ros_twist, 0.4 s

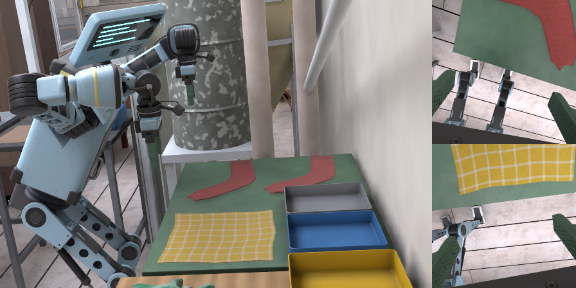R 335 -488 234, 0 0 -100, 0 -100 0, 110. L 430 -48 295, 0 0 -100, 0 -100 0, 110. Base. Camera 527 -1963 720, -1 95 -30, 100 -2 -9

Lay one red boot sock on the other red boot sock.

right_twist: {linear: {x: 0.000, y: 0.000, z: 0.000}, angular: {x: 0.00, y: 0.00, z: 0.00}}
right_gripper: {position: 0.110}
left_twist: {linear: {x: 0.000, y: 0.000, z: 0.000}, angular: {x: 0.00, y: 0.00, z: 0.00}}
left_gripper: {position: 0.110}
cmd_vel: {linear: {x: 0.050, y: -0.164}, angular: {z: 0.031}}
